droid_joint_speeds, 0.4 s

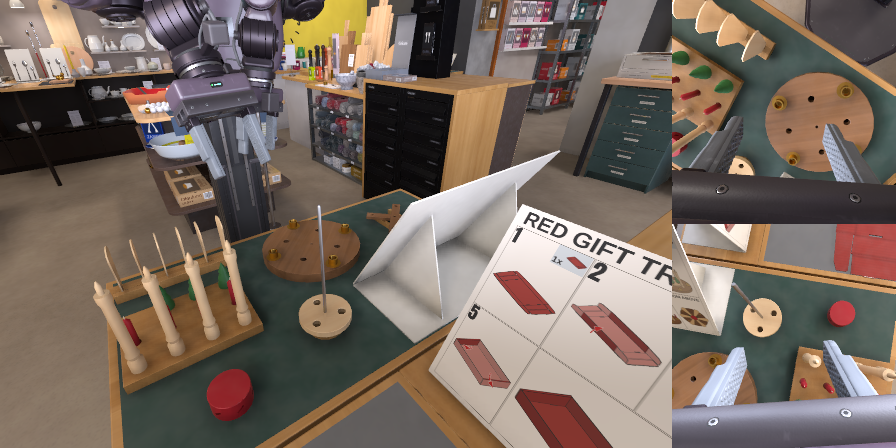R joints 99 48 -102 109 -64 -15 -47, 559 -158 324, 45 12 -89, 26 -97 0, 70. L joints 120 4 -122 118 -42 9 -132, 341 -56 279, 2 -17 -98, -44 88 -17, 73. Torso joints 883. Base. Camera 1029 -287 483, -73 46 -50, 54 84 -3

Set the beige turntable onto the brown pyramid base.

[-0.23, -0.66, -0.13, -0.67, 0.28, -0.08, -0.02, 0.73, -0.77, 0.04, -0.17, -0.49, 0.39, -0.54, 0.59, 0.63, 0.004, 0.000, 0.000, 0.000]
